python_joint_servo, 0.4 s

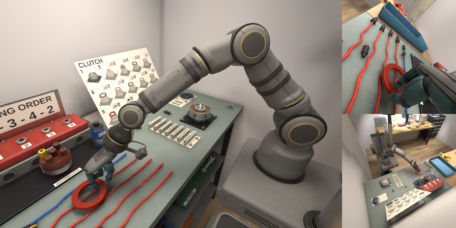R joints -18 38 25 93 5 18 -33, 446 374 34, 0 0 -100, 45 89 0, 3, tips 11 28 104, 15 49 106, 6 37 53. Torso joints 493. Base. Camera 121 536 452, 48 -72 -51, -82 -57 3
arm.servo_j([-0.323, 0.660, 0.441, 1.627, 0.094, 0.321, -0.579])
arm.gripper.move(0.003)
arm.move_thumb(0.011, 0.028, 0.104)
arm.move_index(0.015, 0.049, 0.106)
arm.move_middle(0.006, 0.037, 0.053)
torso.move(0.493)
base.move(0.000, 0.000, 0.000)

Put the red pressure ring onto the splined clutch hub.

arm.servo_j([-0.319, 0.596, 0.420, 1.685, 0.108, 0.307, -0.537])
arm.gripper.move(0.000)
arm.move_thumb(0.017, 0.050, 0.095)
arm.move_index(0.017, 0.026, 0.094)
arm.move_middle(0.006, 0.038, 0.052)
